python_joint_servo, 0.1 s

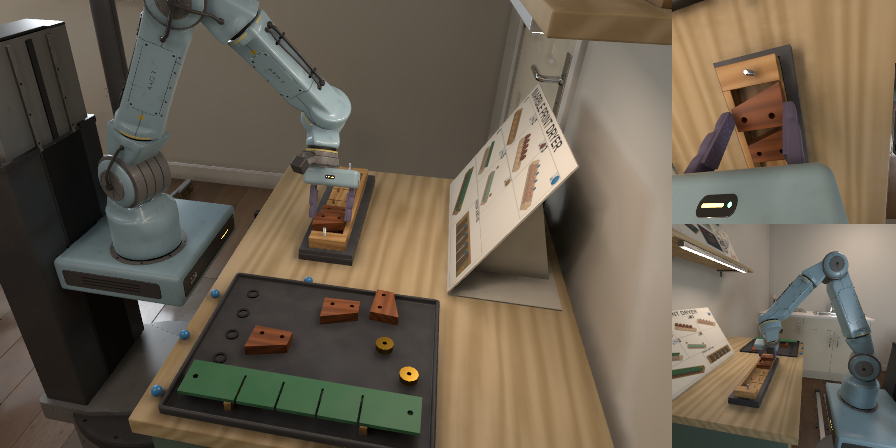R joints 19 21 34 122 -66 68 -63, 456 -29 66, 1 -47 -88, -100 -1 -1, 58. Torso joints 354. Base. Camera 655 -872 575, -16 84 -53, 98 20 2
arm.servo_j([0.324, 0.363, 0.586, 2.130, -1.150, 1.192, -1.103])
arm.gripper.move(0.058)
torso.move(0.354)
base.move(0.000, 0.000, 0.000)

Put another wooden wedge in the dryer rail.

arm.servo_j([0.320, 0.373, 0.582, 2.136, -1.158, 1.182, -1.085])
arm.gripper.move(0.050)
